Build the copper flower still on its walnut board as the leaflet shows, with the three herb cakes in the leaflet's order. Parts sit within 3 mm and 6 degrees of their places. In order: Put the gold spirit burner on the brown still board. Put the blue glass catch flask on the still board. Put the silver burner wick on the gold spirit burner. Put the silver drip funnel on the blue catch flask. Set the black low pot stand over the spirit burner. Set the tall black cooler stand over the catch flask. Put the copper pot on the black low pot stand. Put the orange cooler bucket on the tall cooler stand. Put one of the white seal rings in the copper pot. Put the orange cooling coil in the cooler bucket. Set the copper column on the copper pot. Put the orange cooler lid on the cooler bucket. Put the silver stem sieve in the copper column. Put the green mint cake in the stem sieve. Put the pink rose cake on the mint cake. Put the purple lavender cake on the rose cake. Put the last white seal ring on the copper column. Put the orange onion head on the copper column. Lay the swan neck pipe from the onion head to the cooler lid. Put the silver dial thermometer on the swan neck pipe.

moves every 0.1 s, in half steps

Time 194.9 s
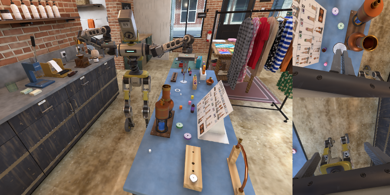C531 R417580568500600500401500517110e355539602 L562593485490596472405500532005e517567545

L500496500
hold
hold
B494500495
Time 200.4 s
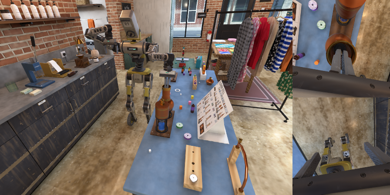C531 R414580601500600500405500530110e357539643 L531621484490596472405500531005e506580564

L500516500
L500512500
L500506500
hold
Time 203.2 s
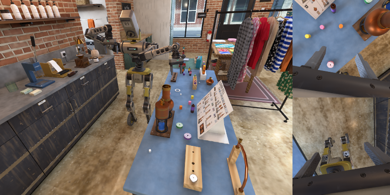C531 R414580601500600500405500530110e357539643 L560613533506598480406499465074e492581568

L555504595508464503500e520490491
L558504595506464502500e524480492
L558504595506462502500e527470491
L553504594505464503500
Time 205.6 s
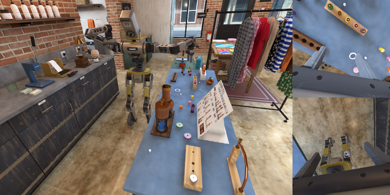C531 R414580601500600500405500530110e357539643 L613617627503600500505499400074e561571577

B503500500
B507500501
B513500501
B518500501
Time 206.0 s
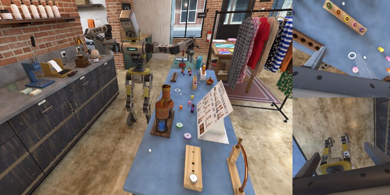C531 R413580598500600500404500530110e356539639 L612617624503600499505499400074e560571574

B523500502
B528500503
B533500503
B537500503
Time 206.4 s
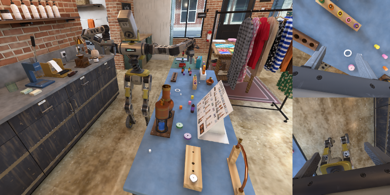C531 R410580586500600500404500529110e352539627 L609617614503600499506499400074e557571563

B541500503
B545500503
B550500504
B554501505
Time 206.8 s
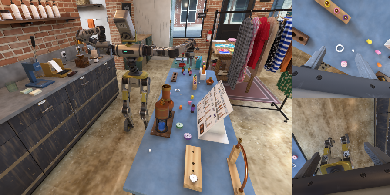C531 R405580566500600500404500528110e347539607 L604617596503600499507499400074e553571545

B557501505
B559500505
B562500505
B565500505
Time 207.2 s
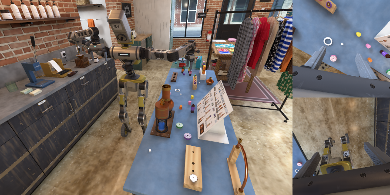C531 R399580540500600500404500526110e340539579 L597617573503600500509499400074e547571521

B568500505
B569500506
B571501506
B572501506
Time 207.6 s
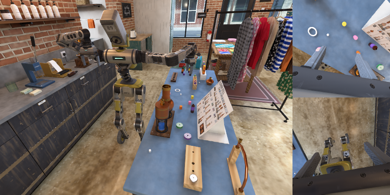C531 R392580509500600500403500525110e333539548 L590617546503600500510499401074e540571493

B572500506
B572500506
B573500505
B573500505
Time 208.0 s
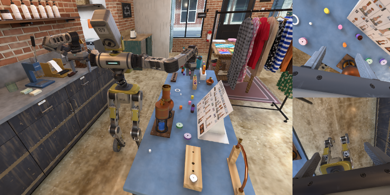C531 R386580477500600500403500523110e326539514 L582617517503600500512499401074e534571463

B572501506
B570501506
B569500506
B567500506
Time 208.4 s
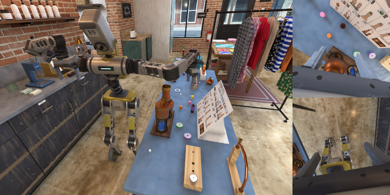C531 R380580445500600500402500521110e319539481 L576617489503600500514499401074e529571434

B565500505
B562500505
B560501505
B557501505
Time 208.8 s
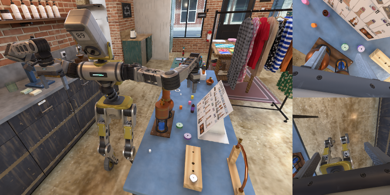C531 R375580417500600500402500520110e314539452 L571617463503600500516499401074e524571408

B553500504
B549500504
B545500503
B541500503
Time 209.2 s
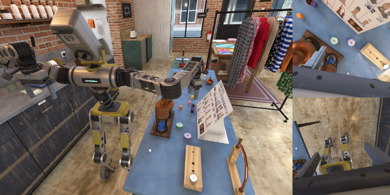C531 R372580394500600500402500518110e310539429 L567617443503600500517499401074e521571387

B537500503
B532500503
B527500502
B523500502
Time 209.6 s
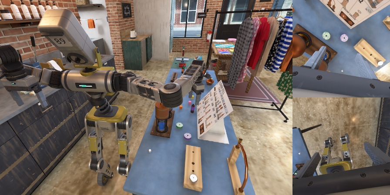C531 R370580379500600500402500518110e308539414 L564617430503600500518500402074e519571374

B518500502
B512500501
B507500500
hold
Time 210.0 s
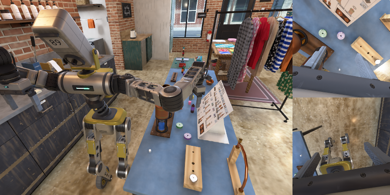C531 R369580373500600500402500517110e307539407 L563617425503600500518500402074e518571368

hold
hold
hold
hold
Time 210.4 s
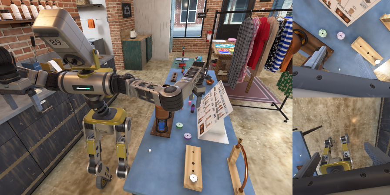C531 R369580374500600500402500517110e307539408 L563617425503600500518499402074e518571368

L495510511
L490520527502498501500
L485534542502496501500
L480546554500496500500
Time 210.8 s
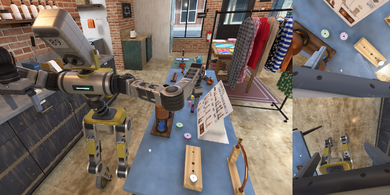C531 R369580374500600500402500517110e307539407 L561621430502600501519500402074e520572370

L478560564500496500500
L475572567499494502500
L477582566
L478586560500496500500
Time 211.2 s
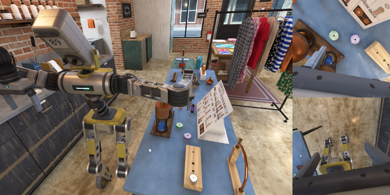C531 R369580374500600500402500517110e307539407 L556637445502600500523499403074e528574378

L481592547502496501500
L485594538
L491584525501498498500
L496570514
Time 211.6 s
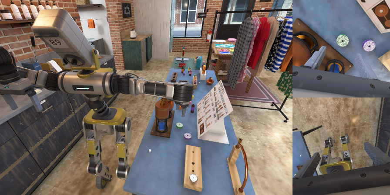C531 R369580374500600500402500517110e307539407 L553657453501600500525500403074e534575388

L498550506
L499532502
L500516500
hold
